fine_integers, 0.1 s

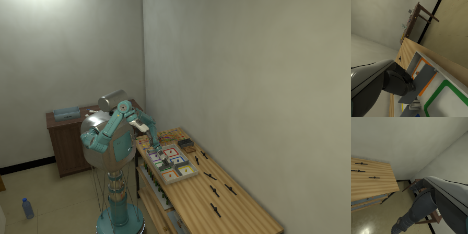R 505 -258 639, 0 0 -100, 100 0 0, 96, tips 15 -12 123, 21 106 124, 4 106 125. L 374 235 78, 33 23 -92, -80 59 -14, 0, tips 15 -42 124, 21 -53 125, 3 -54 125. Base. Camera 1213 -1214 1406, -41 79 -46, 88 48 3
50519,-25768,63854,22206,22215,-2,9600,1501,-1200,12308,2122,10562,12426,403,10631,12533,37424,23509,7766,-12653,24207,726,0,1475,-4239,12393,2056,-5307,12510,331,-5390,12480,0,0,0

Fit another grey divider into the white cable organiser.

50518,-25781,63866,22209,22217,0,9600,1500,-1198,12309,2123,10560,12426,403,10630,12534,37548,23645,7428,-12692,24374,520,0,2257,-8588,9505,1890,-2218,10616,561,-3771,11538,5,-2,-3
